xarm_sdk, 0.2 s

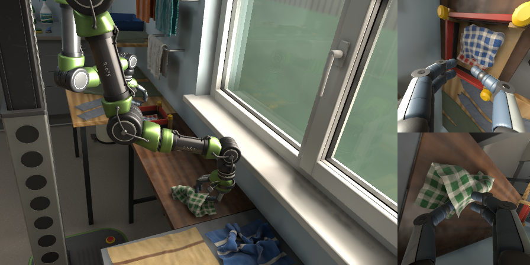R 434 -281 59, -31 49 -82, -44 69 58, 23, tips 0 -20 145, 12 22 146, -12 19 147. L 383 407 145, 58 4 -81, -81 -6 -59, 26, tips 0 22 146, 12 -21 146, -12 -21 147. Base. Camera -32 -1077 822, 41 78 -48, 91 -41 10
right.set_servo_cartesian([433.9, -281.4, 59.0, 144.8, 0.0, -147.7])
right.set_gripper_position(158)
right.move_thumb(0.0, -20.1, 145.5)
right.move_index(11.5, 21.6, 146.1)
right.move_middle(-11.5, 19.3, 146.5)
left.set_servo_cartesian([383.4, 407.5, 145.0, -144.2, -0.3, -86.2])
left.set_gripper_position(174)
left.move_thumb(0.0, 22.1, 145.5)
left.move_index(11.5, -20.8, 146.3)
left.move_middle(-11.5, -21.0, 146.6)
base.move(0.0, 0.0, 0.0)

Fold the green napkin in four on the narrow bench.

right.set_servo_cartesian([437.1, -283.7, 58.4, 144.9, 0.0, -147.8])
right.set_gripper_position(101)
right.move_thumb(0.0, -15.1, 145.5)
right.move_index(11.5, 17.6, 146.1)
right.move_middle(-11.5, 14.3, 146.5)
left.set_servo_cartesian([383.5, 407.3, 145.0, -144.2, -0.3, -86.2])
left.set_gripper_position(173)
left.move_thumb(0.0, 21.7, 145.6)
left.move_index(11.5, -20.7, 146.4)
left.move_middle(-11.5, -21.5, 146.4)
base.move(0.2, -0.1, 0.0)
